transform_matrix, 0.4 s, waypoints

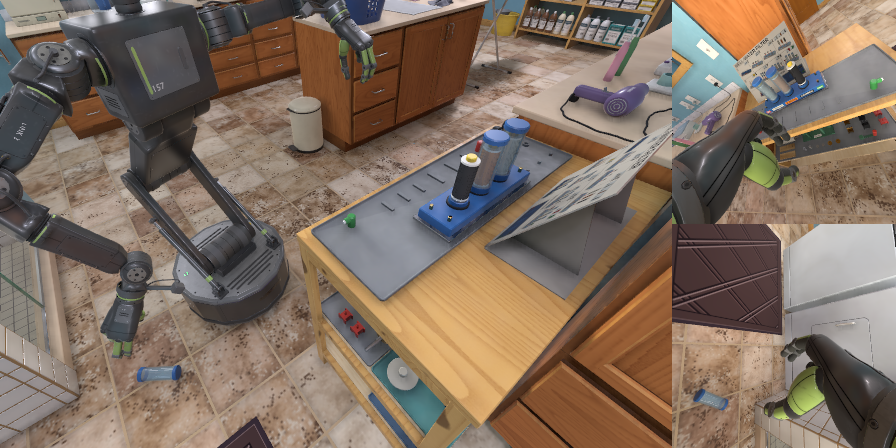R 299 -480 591, -42 -11 -90, 52 -84 -13, 76, tips 15 1 124, 24 92 126, 6 92 125, -10 40 66, -21 40 59. L 495 320 1048, 4 0 -100, -100 0 -4, 41, tips 15 -19 124, 23 -74 126, 6 -75 126, -10 -40 66, -22 -39 60. Base. Camera 994 -472 1379, -43 57 -70, 82 57 -3
right matrix: 0.746 0.519 -0.417 0.299 0.525 -0.844 -0.113 -0.480 -0.411 -0.135 -0.902 0.591; gripper: 0.076; thumb: 0.015 0.001 0.124; index: 0.024 0.092 0.126; middle: 0.006 0.092 0.125; ring: -0.010 0.040 0.066; little: -0.021 0.040 0.059
left matrix: -0.004 -0.999 0.041 0.495 -1.000 0.004 -0.003 0.320 0.003 -0.041 -0.999 1.048; gripper: 0.041; thumb: 0.015 -0.019 0.124; index: 0.023 -0.074 0.126; middle: 0.006 -0.075 0.126; ring: -0.010 -0.040 0.066; little: -0.022 -0.039 0.060
base: 0.000 0.000 0.000

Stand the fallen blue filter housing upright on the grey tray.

right matrix: 0.691 0.561 -0.457 0.174 0.551 -0.817 -0.169 -0.486 -0.468 -0.135 -0.873 0.494; index: 0.024 0.093 0.125
left matrix: -0.004 -0.999 0.042 0.496 -1.000 0.004 -0.003 0.320 0.002 -0.042 -0.999 1.048; index: 0.024 -0.075 0.126; little: -0.021 -0.039 0.059
